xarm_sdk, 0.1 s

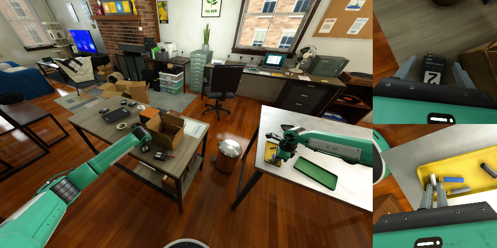R 547 -510 86, 0 1 -100, 82 -57 -1, 9. L 718 301 43, 44 23 -87, 48 -87 1, 80. Base. Head 0 40. Camera 140 -1 710, 76 0 -65, 0 -100 0
right.set_servo_cartesian([547.4, -509.7, 86.0, -179.6, -0.1, 55.4])
right.set_gripper_position(68)
left.set_servo_cartesian([718.1, 300.6, 43.4, 179.3, -29.9, 29.4])
left.set_gripper_position(621)
base.move(0.0, 0.0, 0.0)
head.move(-0.1, 40.0)

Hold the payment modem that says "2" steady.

right.set_servo_cartesian([547.2, -509.8, 85.6, -179.6, -0.1, 55.4])
right.set_gripper_position(49)
left.set_servo_cartesian([718.0, 300.0, 30.6, 179.3, -29.9, 29.3])
head.move(0.1, 40.0)
